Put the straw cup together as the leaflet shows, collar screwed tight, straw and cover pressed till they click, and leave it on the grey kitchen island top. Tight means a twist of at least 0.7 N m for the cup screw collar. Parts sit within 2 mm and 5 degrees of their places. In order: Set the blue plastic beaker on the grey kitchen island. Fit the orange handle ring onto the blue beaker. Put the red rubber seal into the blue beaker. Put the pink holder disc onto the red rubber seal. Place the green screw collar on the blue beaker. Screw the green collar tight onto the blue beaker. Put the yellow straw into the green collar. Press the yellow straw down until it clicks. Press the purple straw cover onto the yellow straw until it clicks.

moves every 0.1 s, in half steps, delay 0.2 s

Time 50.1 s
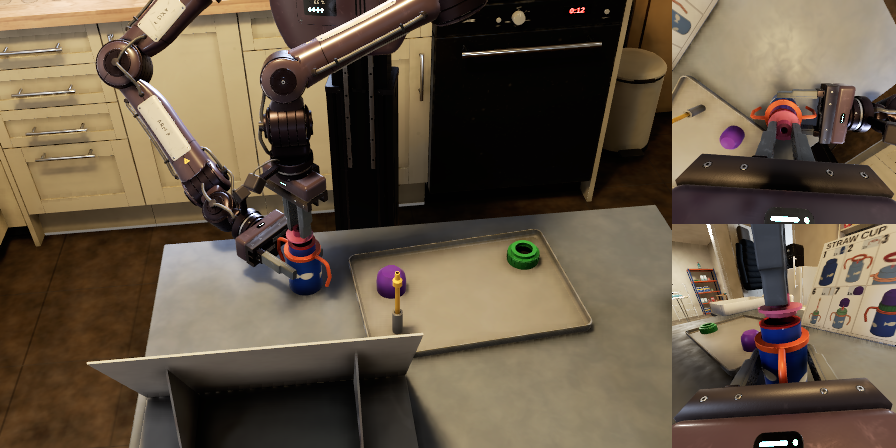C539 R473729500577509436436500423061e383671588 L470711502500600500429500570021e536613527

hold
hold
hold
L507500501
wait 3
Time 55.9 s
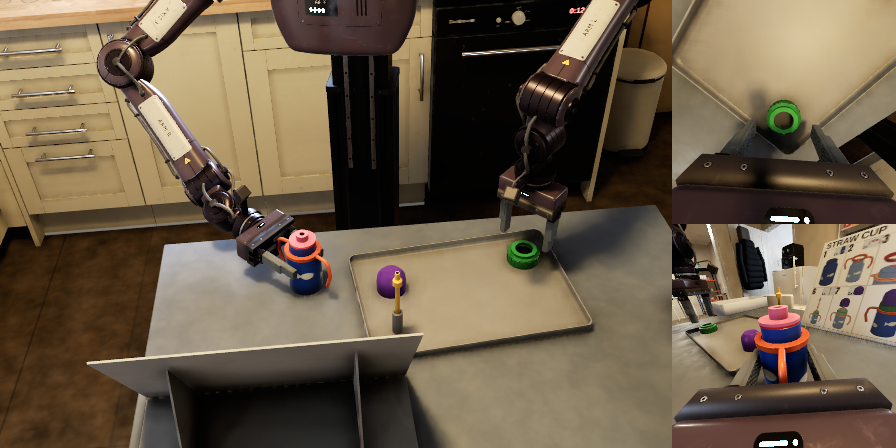C539 R473729500577509436436500423061e383671588 L573730514500600500426500567078e615627565

hold
hold
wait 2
L494498502
hold
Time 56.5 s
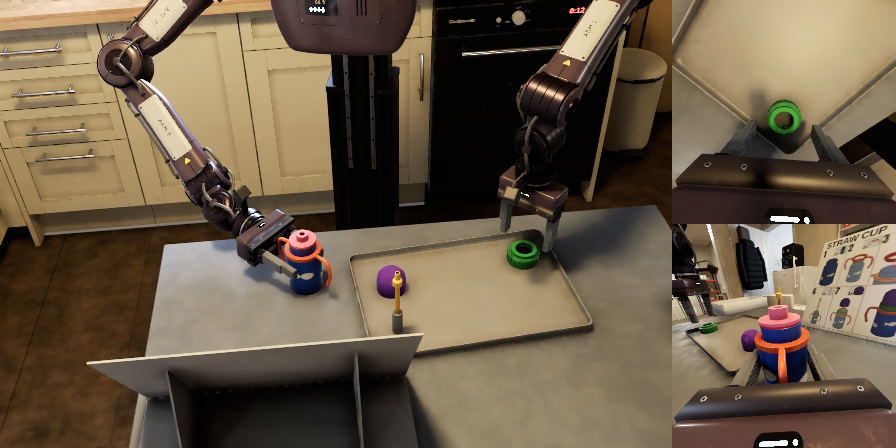C539 R473729500577509436436500423061e383671588 L573730514500600500426500567078e615628565

hold
hold
L499506503
L498518501
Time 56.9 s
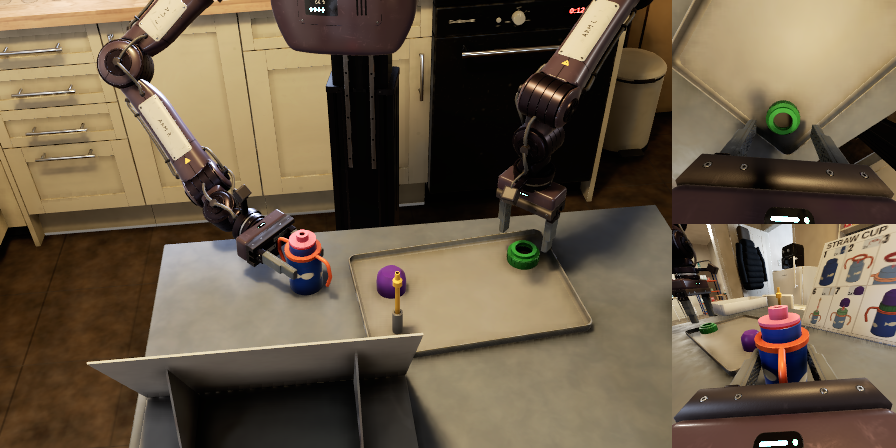C539 R473729500577509436436500423061e383671588 L572730514500600500426500567078e615628565

L498528501
L498532501
L498530501
L499526503500500500484
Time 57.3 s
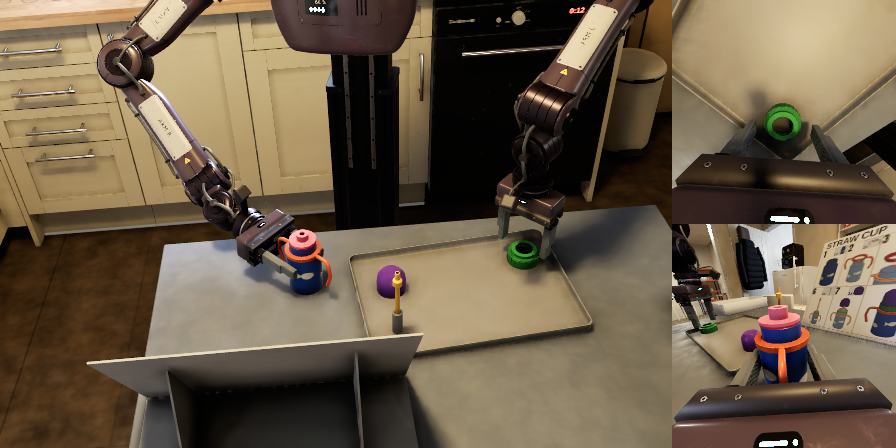C539 R473729500577509436436500423061e383671588 L572736514500600500426500567078e614629563

L501518502
L499512503
hold
hold
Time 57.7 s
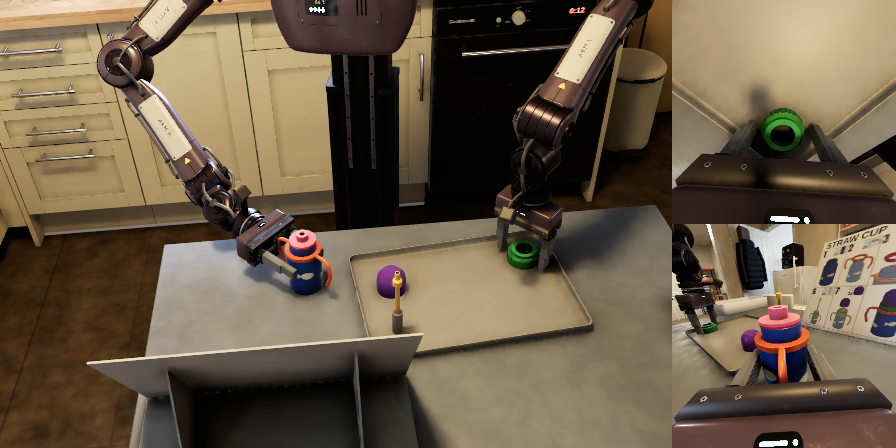C539 R473729500577509436436500423061e383671588 L572741514500600500426500567070e613630561

L499498503500500500460
L499498503500500500460
L499498503500500500490
L499498503500500500490
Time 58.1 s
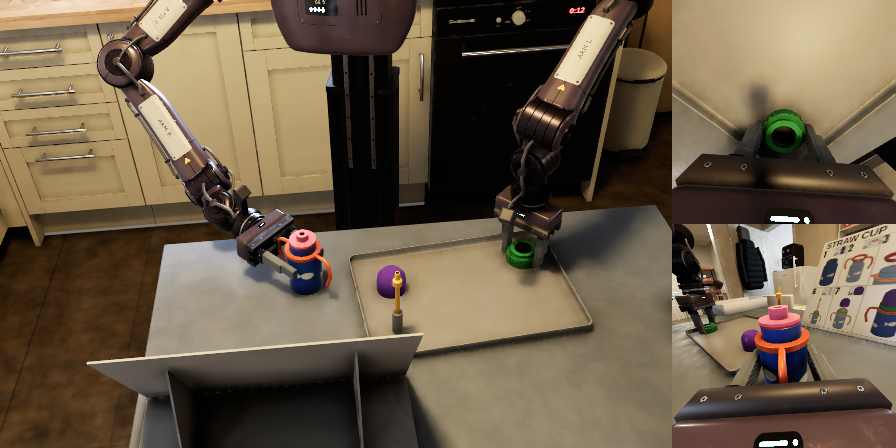C539 R473729500577509436436500423061e383671588 L572741514500600500426500567056e613630561

L499498503500500500490
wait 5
L498488501
L498474501
L487460501
L474452500
L455448497499496498500
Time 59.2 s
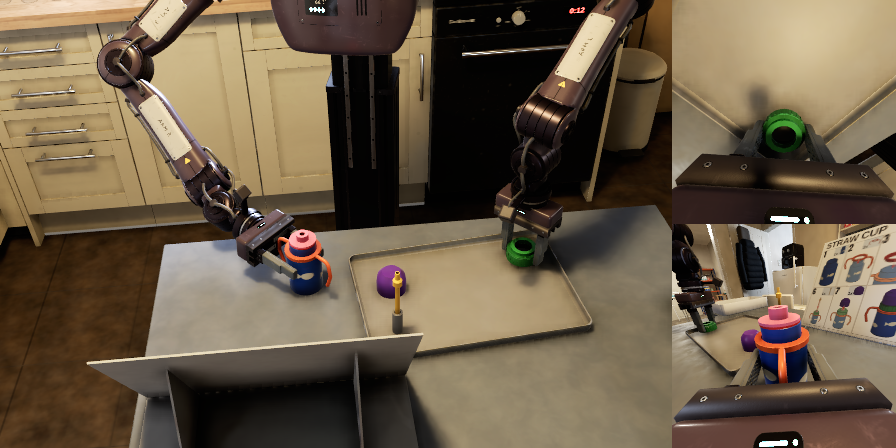C539 R473729500577509436436500423061e383671588 L572737514500600500426500567056e613629562

L435448495500494500500
L417456494500494500500
L406464492500494500500e449482435
L398468491500494500500e440478430
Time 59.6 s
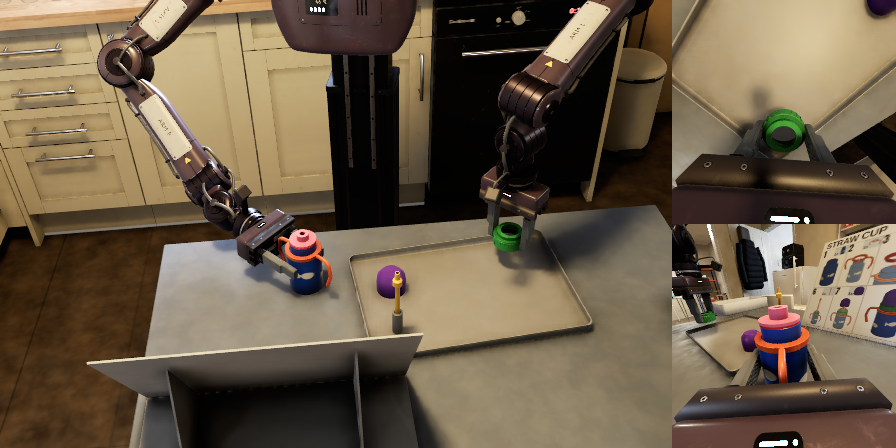C539 R473729500577509436436500423061e383671588 L561726512500600500424500565056e609627556

L398468491500494500500
L398468491500492500500
L398468491500492500500e423478441
L397468493501494502500e417470446
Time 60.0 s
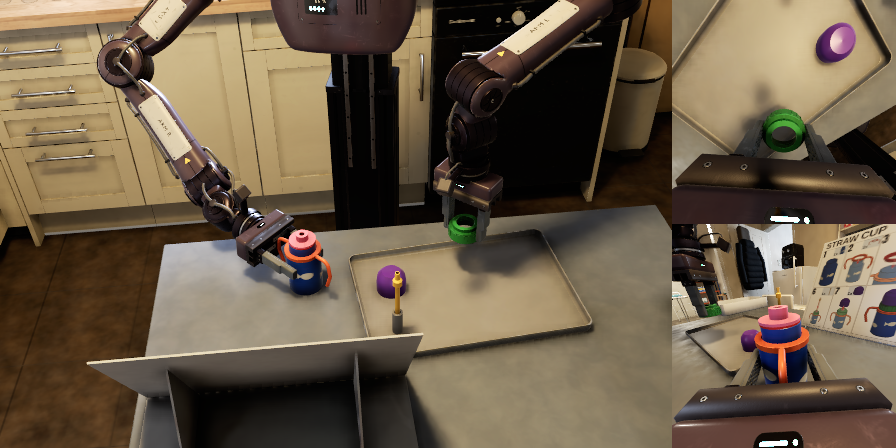C539 R473729500577509436436500423061e383670588 L538720510501600500421500561056e596623542

L399468492501494502500e418472454
L398468491500492500500e409464460
L400470490498492501500e408472467
L400468490498494501500e407480474
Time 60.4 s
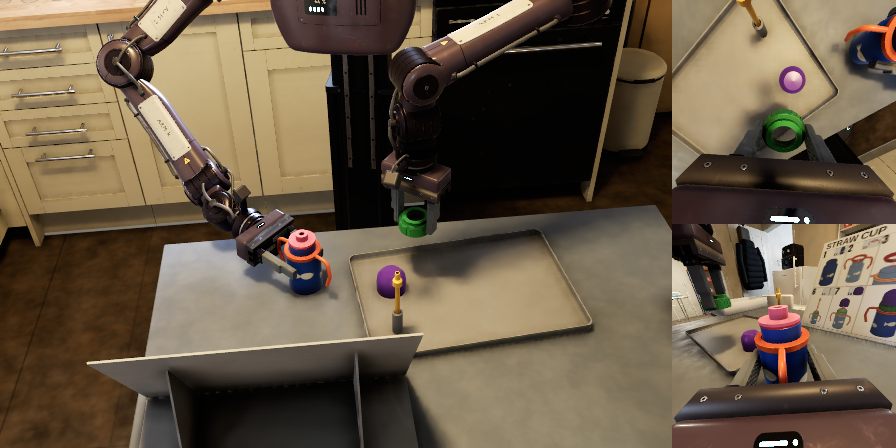C539 R473729500577509436436500423061e383671588 L516713508500600501417500556056e577616531

L401468492500494500500e401472481
L401468492500492500500e400474488
L403470491498492501500e402488494
L412482491499494503500e414502497
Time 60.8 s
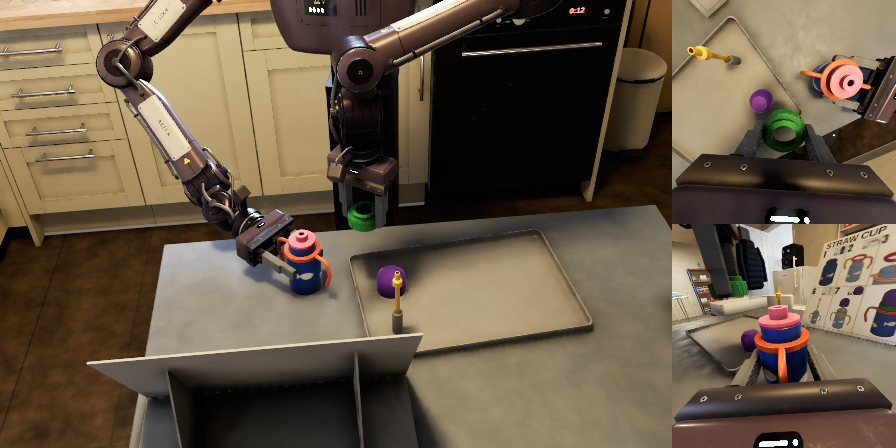C539 R473729500577509436436500423061e383670588 L493706505501600500414500552056e556610527

L425496492501496502500
L446512496501496502500
L464524498
L483532501
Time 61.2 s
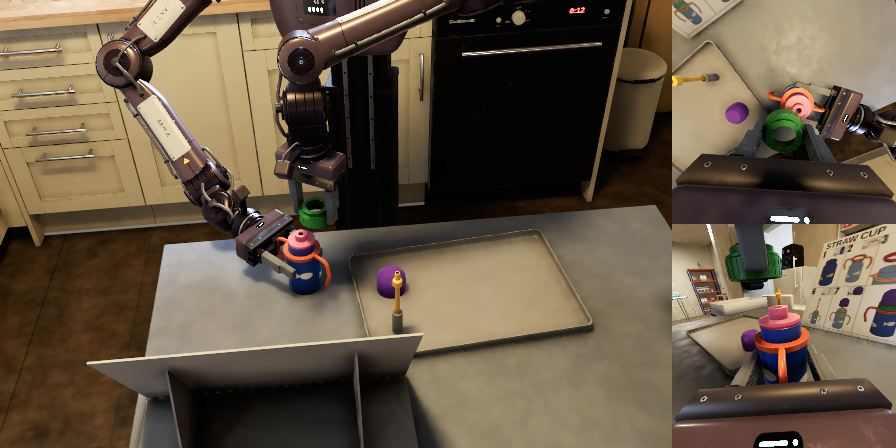C539 R473729500577509436436500423061e383670588 L474704503500600501412500548056e540611527

L496532502498500501500
L503524501
L503514501
hold
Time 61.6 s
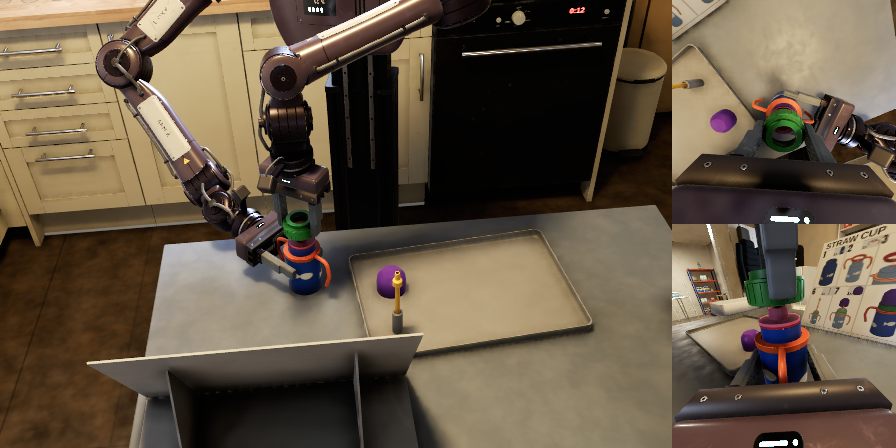C539 R473729500577509436436500423061e383670588 L471711502500600500412500547056e537616527

hold
hold
hold
hold
L507500501
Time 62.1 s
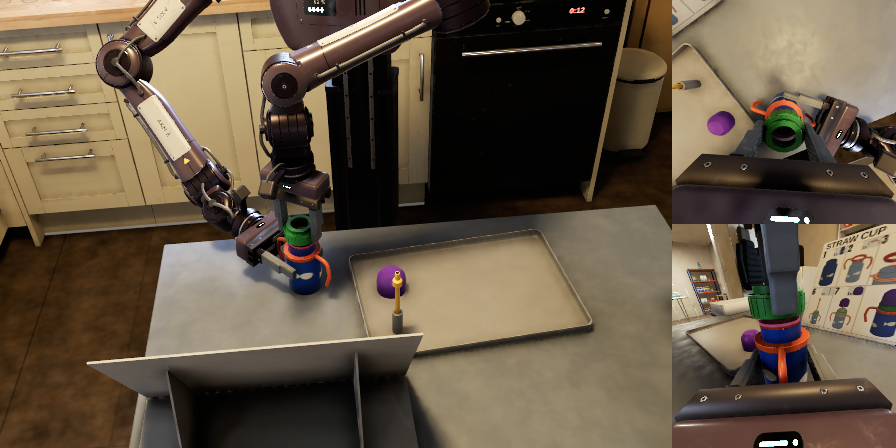C539 R473729500577509436436500423061e383670588 L471712502500600500412500547056e536616526

hold
L505498502
L503498503
hold
hold
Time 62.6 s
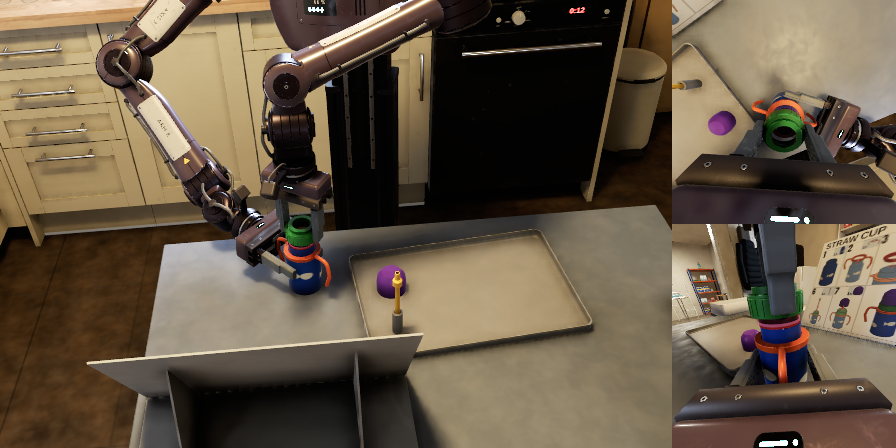C539 R473729500577509436436500423061e383670588 L471712502500600500412500547056e537616526

L501502502
L500506500499500498500
L501508502499506498500
L501506502497516499500
L501502502498528501500
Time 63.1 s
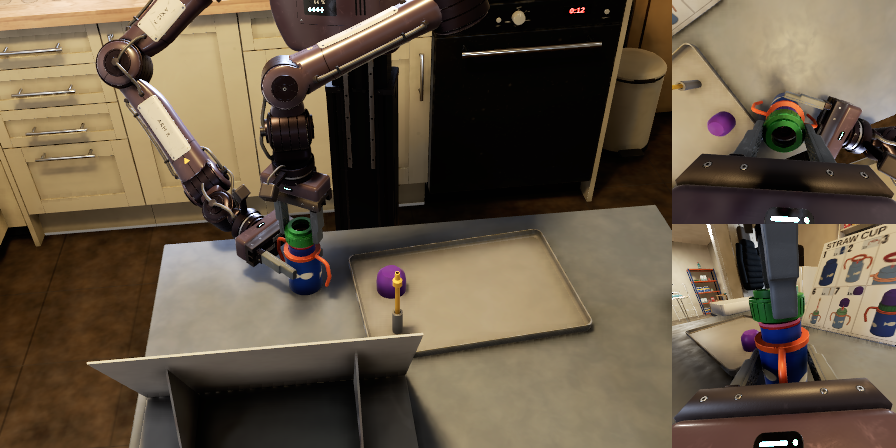C539 R473729500577509436436500423061e383670588 L471713502501600500413501549056e536617526

L503500503500540500500e491488504
L503500503500546500500
L502500504500548500500
L503502501500548500500
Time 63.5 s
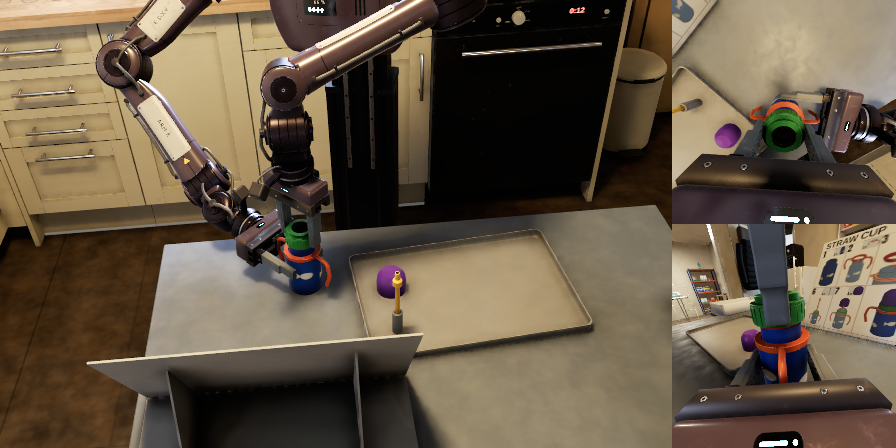C539 R473729500577509436436500423061e383671588 L471714502501600499430501571056e535615527

L503506501500546500500
L503504503500530500500
L503500503500512500500
hold
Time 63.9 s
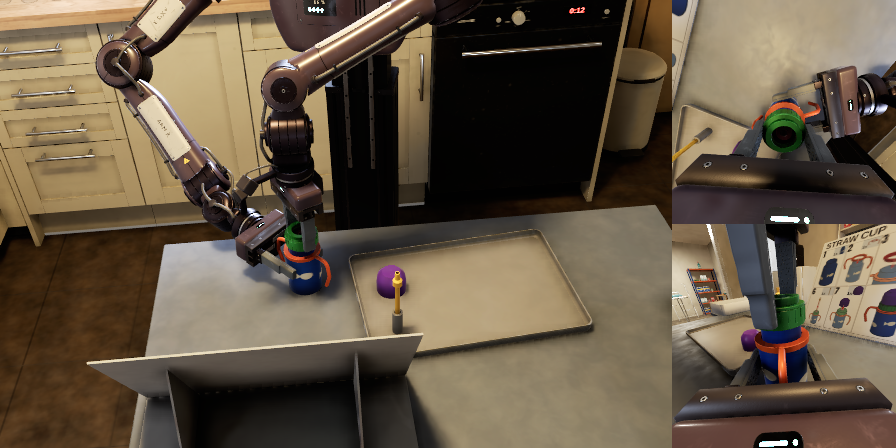C539 R473729501577509436436500423061e383671588 L471715502500600499455501589056e534613527

hold
L503508503
L503514503500506500500e492502501
L503514503500544500500e483492505
L503514503498588496500e476482510
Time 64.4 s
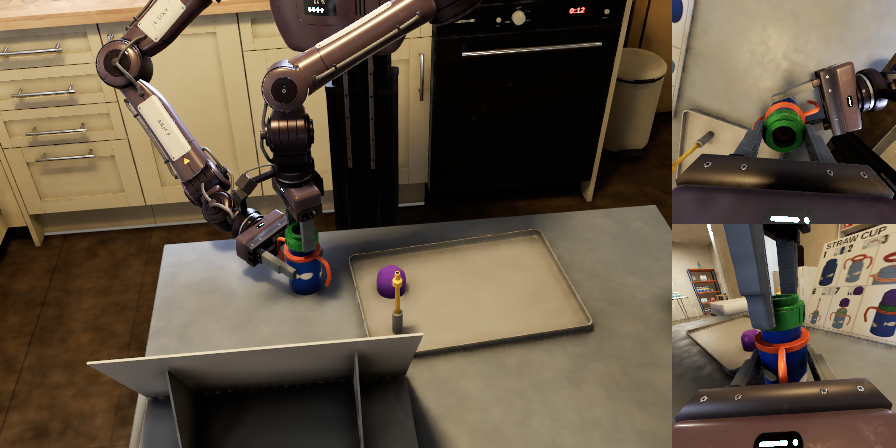C539 R473729501577508436436500423061e383671588 L471715502500600499457501590056e534613528

L503508501498606496500e472480512
L503502501499608498500e484484509
L505502502497608499500e491492504
L505502502497610499500e496502500
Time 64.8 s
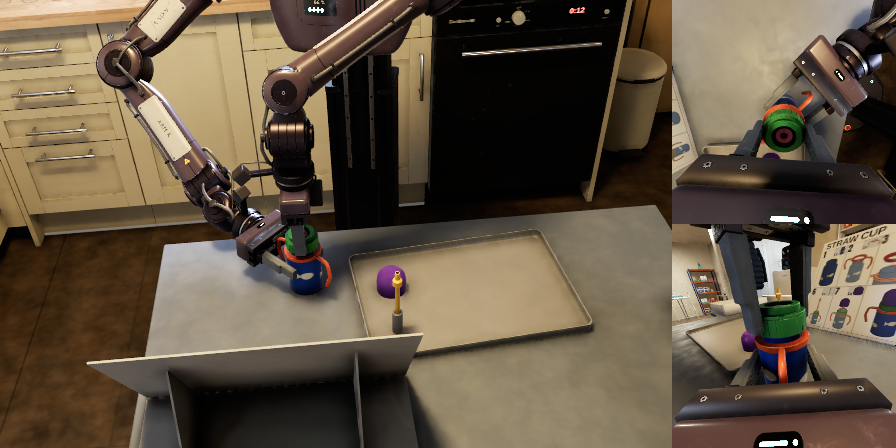C539 R473729500577508436436500423061e383671588 L471717502500600500519500598056e530608530

L504502500499610498500e496506500
L504502500499608498500e496508500
L503502501499608498500e496506500
L503502501497608499500e494502500
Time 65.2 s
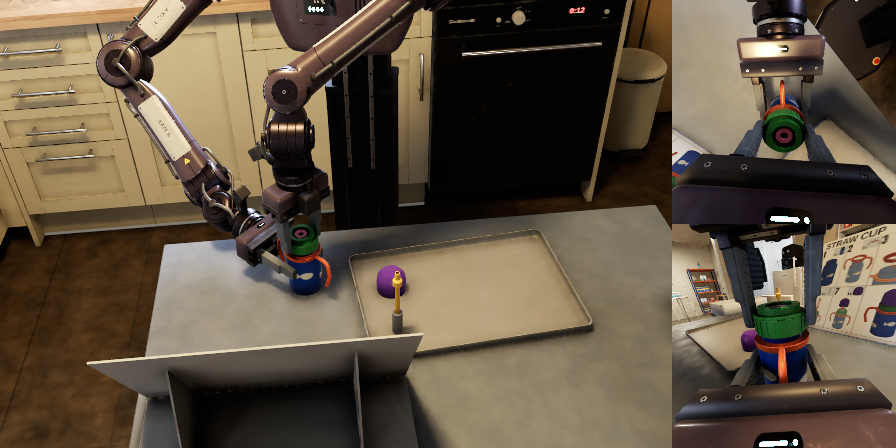C539 R473729500577509436436500423061e383671588 L471717502500600500585500552056e530608530

L504502500497610499500e494502500
L504502500499610498500e494504500
L503502501499608498500e494504500
L503502501497610499500e497508499
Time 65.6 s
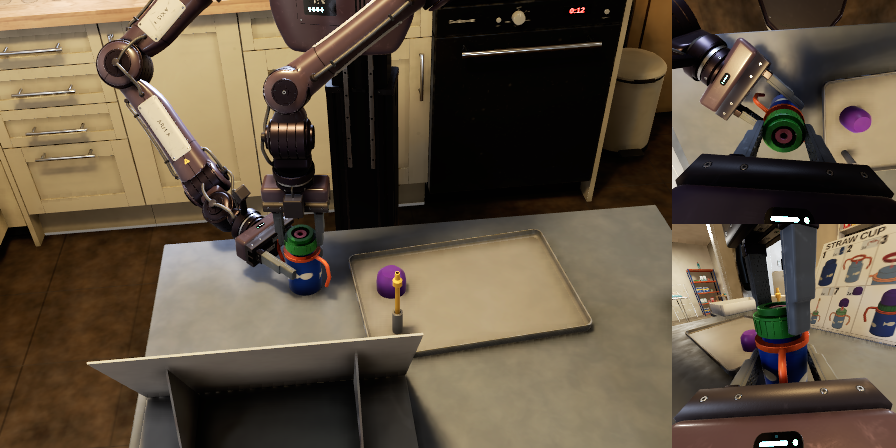C539 R473729500576508436436500423061e383671588 L471717502500600500596500472056e530608530

L503502501497610499500e496506500
L503502501499608498500e494504500
L503502501499608498500e494504500
L503502501499610498500e496506500
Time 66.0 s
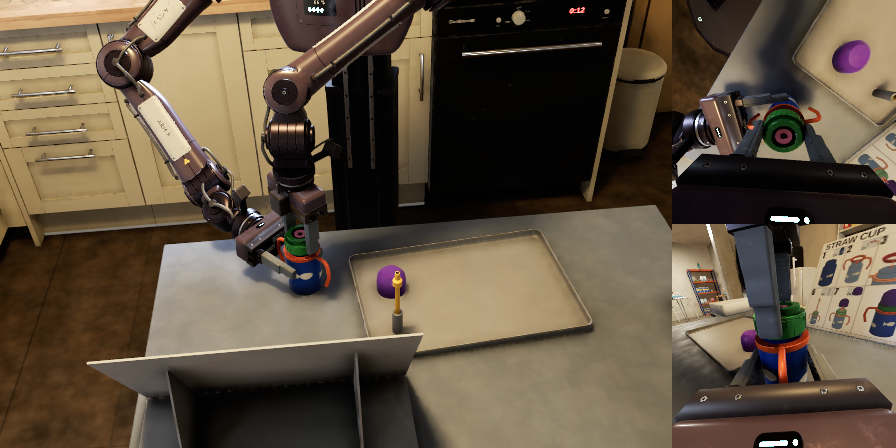C539 R473729500577508436436500423061e383671588 L471717502500600499545499410056e530608530

L503502501499610498500e494504500
L503502501499608498500e492502501
L501502502499610498500e494500502
L502502504499610498500
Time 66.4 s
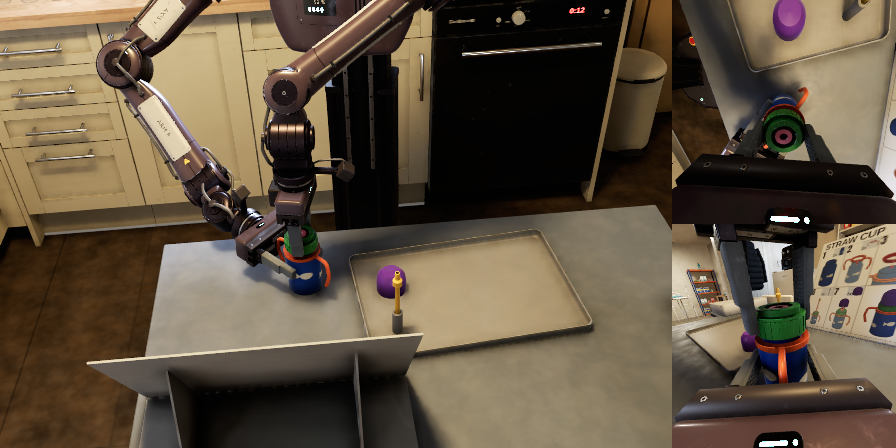C539 R473729500577508436436500423061e383671588 L471717502500600499464500407056e530608530

L502502504500608500500
L502502504500602500512
L502502504499564498500
L503502503499522498500
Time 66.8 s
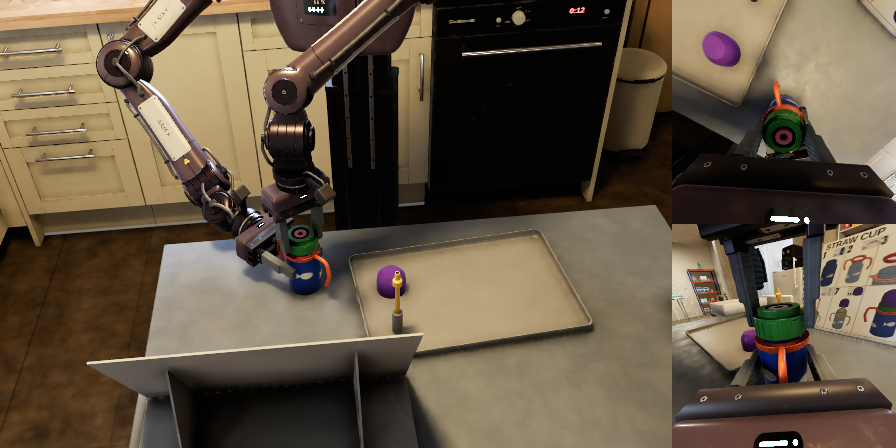C539 R473729500577509436436500423061e383671588 L471718502500600500407500462056e527603532

L503502503498504501500
hold
hold
L501496502500492500500
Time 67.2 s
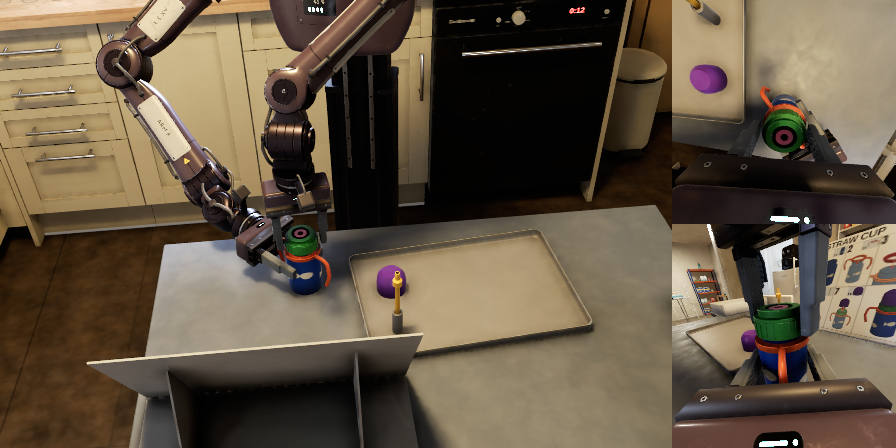C539 R473729500577509436436500423061e383671588 L471718502500600499402500481068e526603533

L501496502500456500500
L503498501500418500500
L503500501501402502500
L503500501499398503500
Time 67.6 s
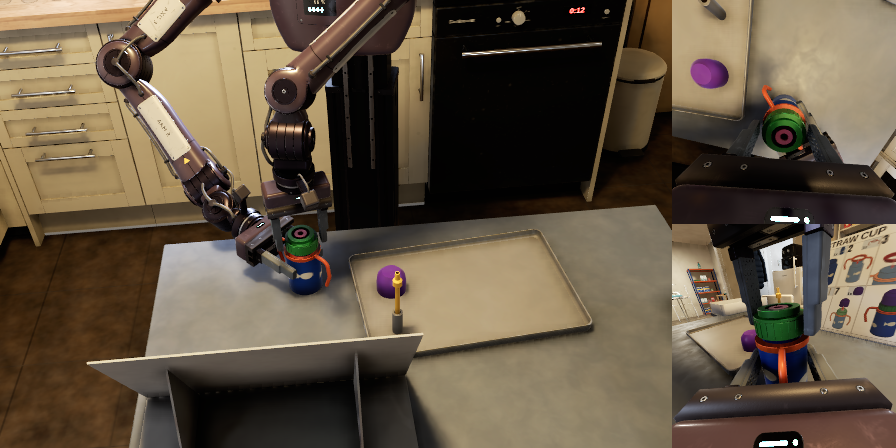C539 R473729500577509436436500423061e383670588 L471718502500600499409500459068e528605531

L503498503498398501500
L503498503500398500500
L502498504501398502500
L501498502499398503500
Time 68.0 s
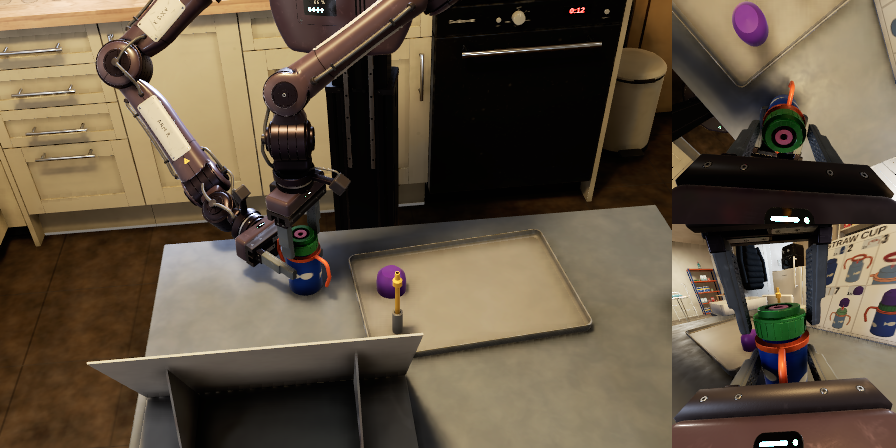C539 R473729500577509436436500423061e383671588 L471718502500600499464499407068e532612528

L503498501498398501500
L503500503500398500500
L503500503501398502500
L503498501499396503500
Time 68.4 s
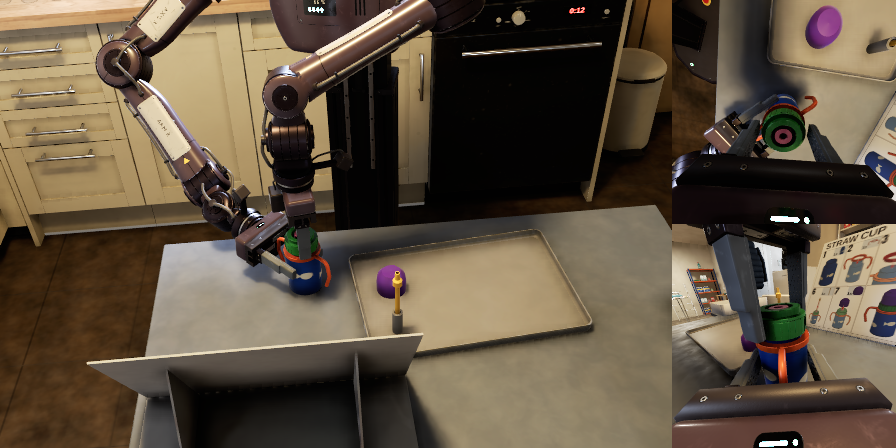C539 R473729500577509436436500423061e383671588 L471718502500600499540499409068e535619526

L503498501498398501500e496510500
L502498504500400500500e490496502
L502498504500398500500e492502501
L502498504501398502500e498502501
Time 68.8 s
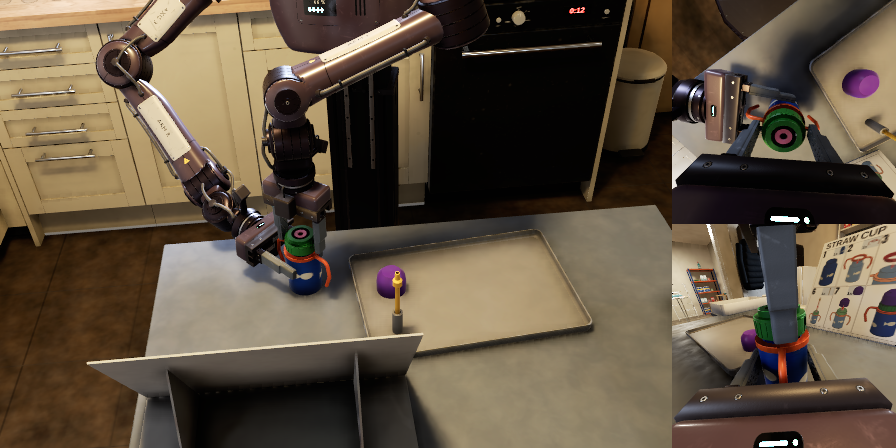C539 R473729500577509436436500423061e383670588 L471718502500600499593499464068e536621526

L503498501499398503500e500504500
L503498501498398501500e494504500
L503498501500398500500e496504500
L503500503501398502500e494504500
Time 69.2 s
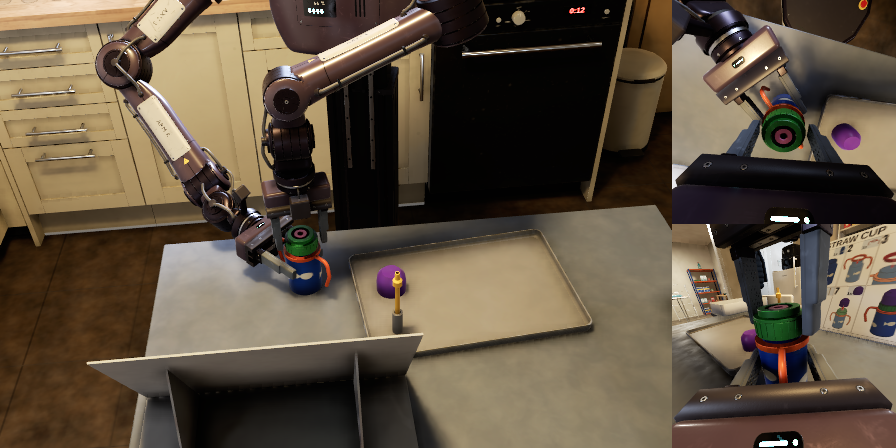C539 R473729500577509436436500423061e383670588 L471718502500600499592501540068e536622526

L503500503501396502500e498496501
L503500503500398500500
L502498504500398500500e492504501
L503496501498398501495e498494501
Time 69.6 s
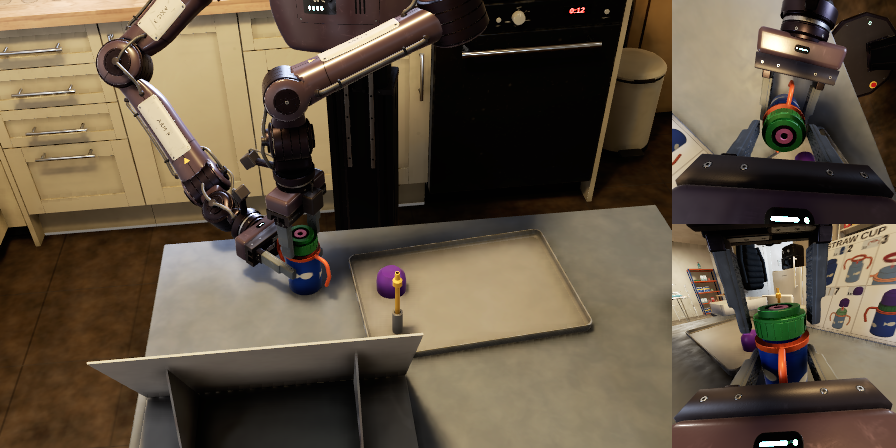C539 R473729500577509436436500423061e383671588 L471718502500600499536501593068e536622526

L503498501499398503500e498496501
L503498503501404502500e494506500
L503498501500440500500
hold
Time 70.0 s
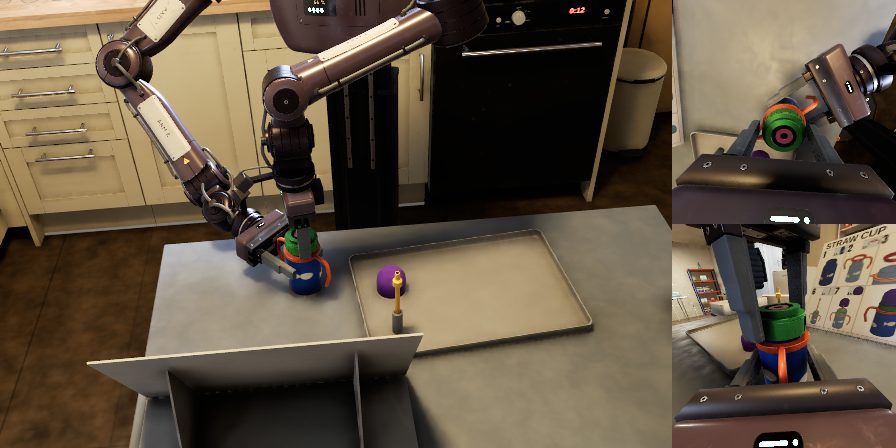C539 R473729500577509436436500423061e383670588 L471718502500600499461501592067e536622526

hold
L502498504500500500460
L502498504500500500460
L503498501501500502490
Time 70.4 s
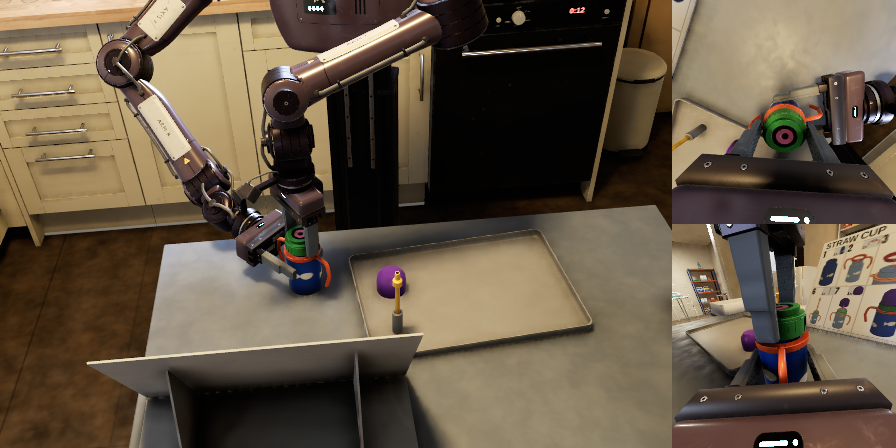C539 R473729500577509436436500423061e383670588 L471718502501600499445501584058e536622526

L503498501501500502490
L503498501500508500490
L502498504500544500500e493484503
L502498504500584500500
